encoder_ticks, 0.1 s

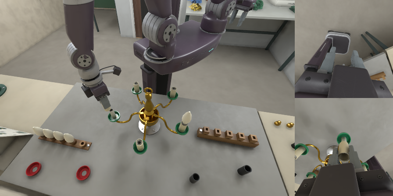R joints 92 11 34 115 2 22 -3, 54 -474 234, 1 4 -100, -100 0 -1, 27. L joints 87 -19 37 124 0 38 0, 72 411 330, 0 0 -100, 100 -5 0, 42. Torso joints 830. Base. Camera 445 -539 670, -52 38 -76, 61 79 -3
3090,2178,2430,3358,2067,2300,2014,27,3035,1835,2470,3461,2046,2476,2052,42,830,0,0,2048

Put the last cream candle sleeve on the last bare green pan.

3091,2180,2430,3357,2073,2300,2007,1,3035,1835,2470,3461,2046,2476,2052,42,830,0,0,2048
